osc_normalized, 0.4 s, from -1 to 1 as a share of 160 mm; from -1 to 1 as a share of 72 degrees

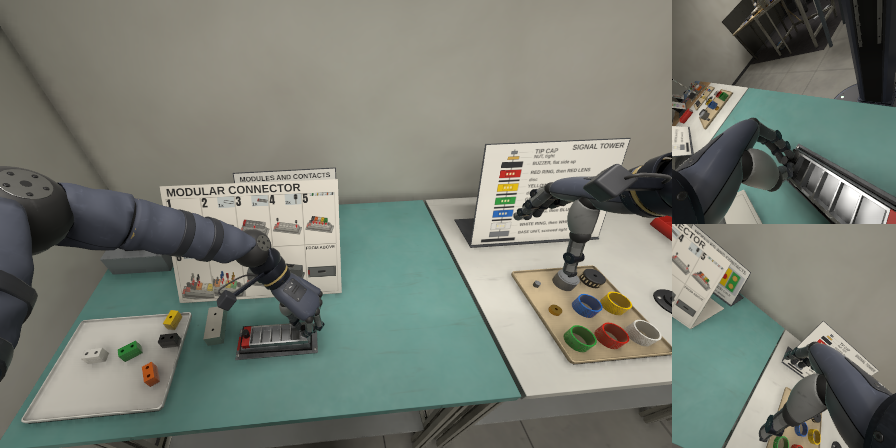R 409 -364 337, 0 0 -100, 100 0 0, 96, tips 15 -12 123, 21 106 124, 4 106 125, -13 107 122, -28 104 102. L 446 34 56, 0 -1 -100, 54 84 -1, 4, tips 16 -38 124, 24 -56 124, 6 -57 125, -10 -43 56, -22 -42 51. Base. Head -6 43. Camera 133 -8 655, 73 -8 -68, -10 -99 0

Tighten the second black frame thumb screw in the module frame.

[0.000, 0.000, 0.000, 0.000, 0.000, 0.000, -1.00, 0.000, 0.000, 0.000, 0.000, 0.000, 0.000, 0.000, 0.000, 0.000, 0.000, 0.000, 0.000, 0.000, 0.000, 0.000, 0.005, 0.002, -0.005, 0.003, -0.004, -0.606, 1.00, -0.010, 0.030, 0.013, 0.001, -0.014, 0.010, -0.001, -0.016, 0.008, 0.000, 0.000, 0.000, 0.000, 0.000, 0.000, 0.000, 0.000, 0.000, 0.000, 0.000]
